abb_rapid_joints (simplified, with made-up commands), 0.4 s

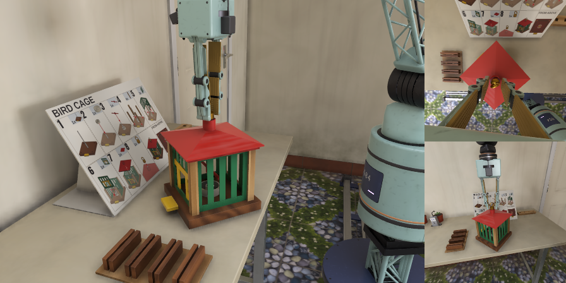R joints -21 26 96 0 58 51, 732 261 259, 0 0 -100, -50 -86 0, 39. Torso joints 32. Base. Camera 767 1031 475, -5 -93 -37, -100 6 -1
MoveAbsJ [-20.5,26.0,95.6,-0.2,58.4,50.8], v10, fine, tool0;
g_MoveTo 38.6;
Set_torso [32.5];
Set_base [0.0,0.0,0.0];

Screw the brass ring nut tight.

MoveAbsJ [-20.5,25.9,95.8,-0.2,58.2,14.1], v10, fine, tool0;
Set_base [-0.1,0.0,0.0];
